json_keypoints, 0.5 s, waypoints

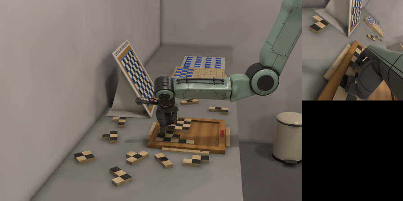R 512 214 22, -2 -1 -100, 51 -86 0, 12, tips 23 34 130, 23 76 131, 8 54 76, -13 51 68. Base. Camera -345 1291 660, 61 -71 -34, -76 -65 0
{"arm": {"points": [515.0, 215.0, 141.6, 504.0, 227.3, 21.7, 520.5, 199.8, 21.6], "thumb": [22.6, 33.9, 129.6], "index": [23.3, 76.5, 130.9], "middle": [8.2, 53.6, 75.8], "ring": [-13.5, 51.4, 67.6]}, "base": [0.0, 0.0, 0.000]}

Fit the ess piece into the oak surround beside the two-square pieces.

{"arm": {"points": [516.1, 219.4, 140.5, 508.3, 226.7, 20.5, 518.6, 209.6, 20.5], "thumb": [24.0, 50.0, 121.8], "index": [25.8, 61.9, 123.8], "middle": [8.2, 52.9, 76.4], "ring": [-13.4, 50.5, 68.1]}, "base": [-0.1, 0.0, 0.000]}
